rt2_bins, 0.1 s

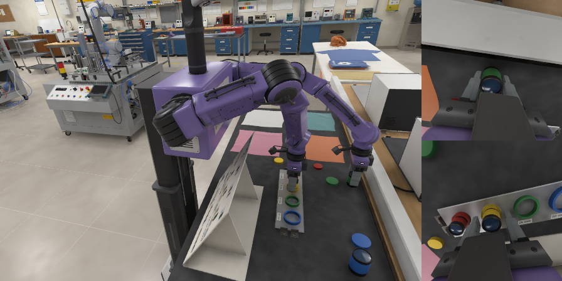R 394 44 838, 0 0 -100, -1 -100 0, 56. L 628 134 834, 0 0 -100, -1 -100 0, 47. Base. Camera 369 -780 1502, -31 81 -50, 95 31 -7

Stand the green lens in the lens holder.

0 128 128 128 128 128 128 102 128 128 128 128 128 128 143 128 128 128
